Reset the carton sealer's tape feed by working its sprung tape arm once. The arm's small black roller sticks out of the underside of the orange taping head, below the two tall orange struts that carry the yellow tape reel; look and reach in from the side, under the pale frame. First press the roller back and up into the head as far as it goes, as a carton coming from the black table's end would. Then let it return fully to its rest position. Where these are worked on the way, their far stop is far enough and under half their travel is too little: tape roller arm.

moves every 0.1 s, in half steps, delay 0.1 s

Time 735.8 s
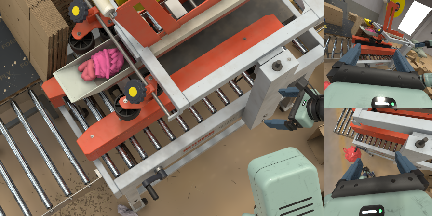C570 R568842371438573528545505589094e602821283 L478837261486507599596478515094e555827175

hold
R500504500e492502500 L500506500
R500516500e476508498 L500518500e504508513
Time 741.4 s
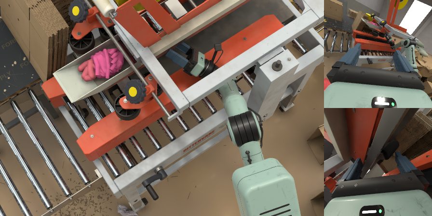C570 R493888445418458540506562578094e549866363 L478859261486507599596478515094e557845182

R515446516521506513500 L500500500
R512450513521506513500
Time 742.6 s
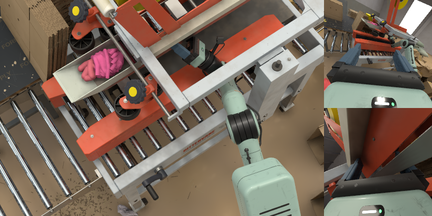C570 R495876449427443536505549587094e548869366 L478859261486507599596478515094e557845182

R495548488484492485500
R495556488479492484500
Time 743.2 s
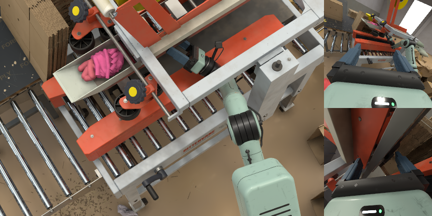C570 R493887446419457539506561579094e549866364 L478859261486507599596478515094e557845182

R522528450488514484500
R533520436489516483500
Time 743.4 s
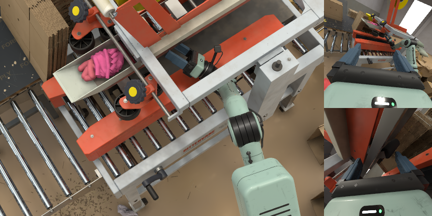C570 R493890443418462543510564576094e549863362 L478860261486507599596478515094e557845182

R541512424489514480500
R540506411491510478500
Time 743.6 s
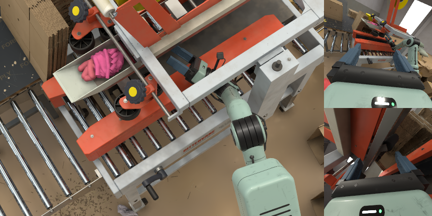C570 R495892438418468548517566573094e551858357 L478859261486507599596478515094e557845182

R538500397494502476500
R535496385495496477500
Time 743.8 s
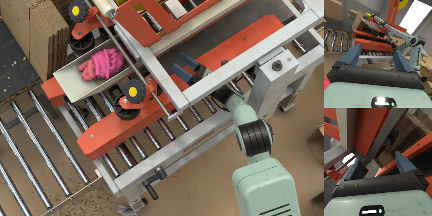C570 R499893431418474552524567570094e555852351 L478859261486507599596478515094e557845182

R537490381497490476500
R540488378496488479500
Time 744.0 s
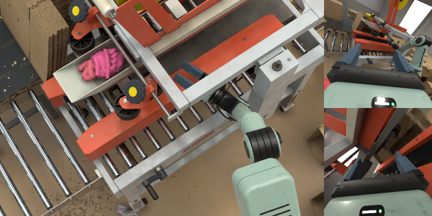C570 R502893421417481552528566569094e560846343 L478860261486507599596478515094e557845182

R547488380498484480500
R552488386498482483500
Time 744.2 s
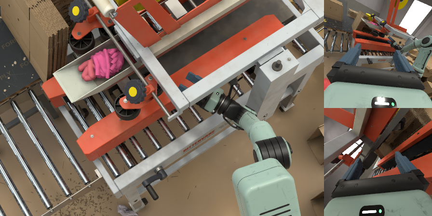C570 R504892413415486551530566569094e565842335 L478859261486507599596478515094e557845182

R550488404498482486500
R542490425498484489500
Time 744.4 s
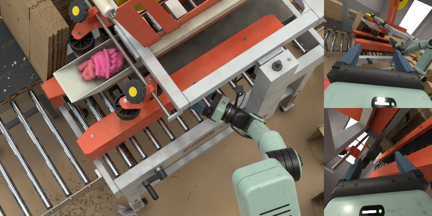C570 R510890401411492546530564570094e570838326 L478859261486507599596478515094e557845182

R527494456
R512496478
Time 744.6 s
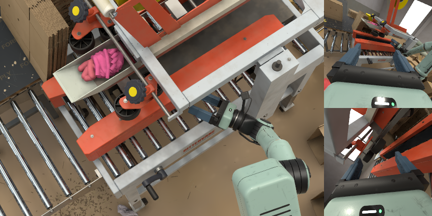C570 R514889393409495542530563572094e574837319 L478859260486507599596478515094e557845182

hold
hold
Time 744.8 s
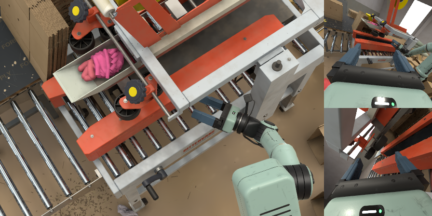C570 R515889391408496540529563572094e575836317 L478859260486507599596478515094e557845182

hold
hold
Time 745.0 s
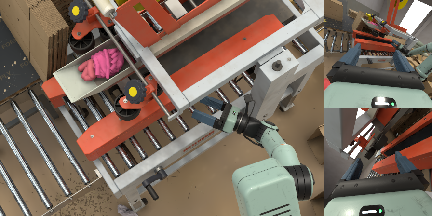C570 R515889391408497540529563572094e575836316 L478860261486507599596478515094e557845182

hold
hold
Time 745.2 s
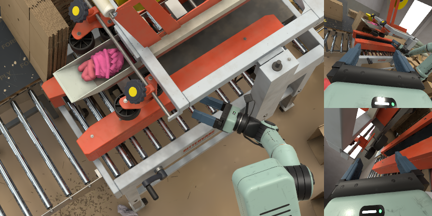C570 R515889391408497540529563572094e575836316 L478859261486507599596478515094e557845182

hold
hold
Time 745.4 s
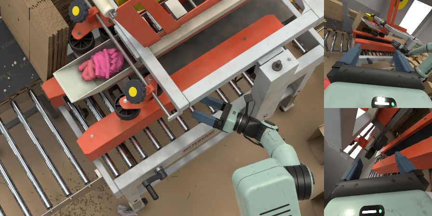C570 R515889391408497540529563572094e575836316 L478859261486507599596478515094e557845182

hold
hold
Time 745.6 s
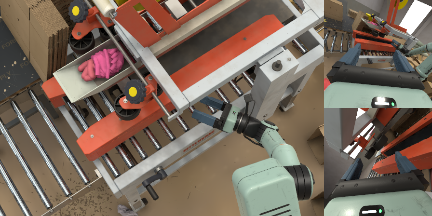C570 R515889391408497540529563572094e575836316 L478859261486507599596478515094e557845182

done
